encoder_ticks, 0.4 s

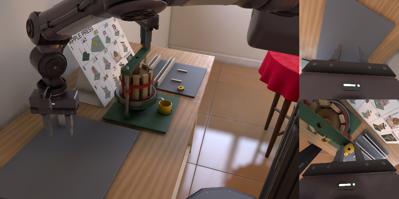R joints 99 28 -113 90 -72 8 101, 512 -132 241, 0 0 -100, 77 -64 0, 30. L joints 95 48 -125 75 -60 11 53, 533 374 164, 0 0 -100, 91 42 0, 42. Torso joints 825. Base. Camera 99 827 663, 31 -78 -55, -92 -40 5
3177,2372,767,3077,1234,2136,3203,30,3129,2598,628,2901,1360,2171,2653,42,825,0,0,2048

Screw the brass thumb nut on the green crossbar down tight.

3173,2375,774,3079,1230,2132,3436,20,3132,2601,628,2905,1358,2170,2653,42,824,0,0,2048
